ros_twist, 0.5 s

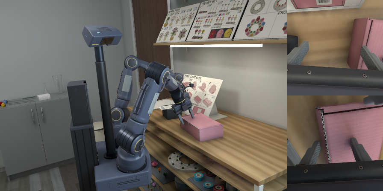R 450 33 74, 34 2 -94, 94 5 34, 64. L 503 172 87, 19 -13 -97, 6 -99 14, 110. Base. Camera -84 -1265 579, 20 95 -24, 97 -23 -8

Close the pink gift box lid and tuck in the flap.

right_twist: {linear: {x: 0.042, y: -0.027, z: 0.122}, angular: {x: -0.02, y: 0.04, z: 0.00}}
right_gripper: {position: 0.024}
left_twist: {linear: {x: -0.074, y: 0.052, z: 0.083}, angular: {x: -0.41, y: -0.15, z: 0.15}}
left_gripper: {position: 0.070}
cmd_vel: {linear: {x: 0.000, y: 0.000}, angular: {z: 0.000}}
